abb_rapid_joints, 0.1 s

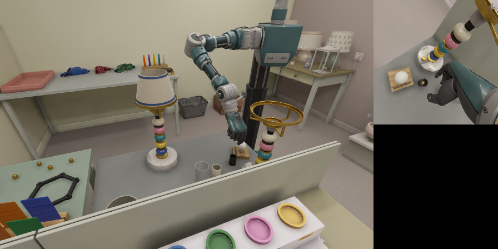R joints 91 59 -120 95 89 -36 -2, 528 -245 154, -16 -12 -98, 77 61 -20, 31, tips 15 15 124, 15 78 125, 6 43 74, -10 40 66, -21 39 59. Torso joints 751. Base. Camera 1248 -399 659, -85 -8 -52, -9 100 -1
MoveAbsJ [90.7,58.5,-119.9,95.3,88.5,-35.5,-1.8], vmax, fine, tool0;
g_MoveTo 31.3;
Set_thumb [15.0,14.6,124.5];
Set_index [15.0,78.3,125.2];
Set_middle [6.4,43.5,74.3];
Set_ring [-9.8,40.1,66.1];
Set_little [-20.9,39.2,59.5];
Set_torso [751.5];
Set_base [0.0,0.0,0.0];

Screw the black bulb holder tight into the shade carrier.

MoveAbsJ [82.4,53.5,-117.5,86.6,96.7,-32.3,-19.9], vmax, fine, tool0;
g_MoveTo 32.5;
Set_thumb [14.9,13.9,124.5];
Set_index [15.1,79.4,125.1];
Set_middle [6.1,43.5,74.8];
Set_ring [-9.7,40.2,66.5];
Set_little [-21.3,39.3,59.5];
Set_torso [753.7];
Set_base [-0.1,-0.2,0.0];
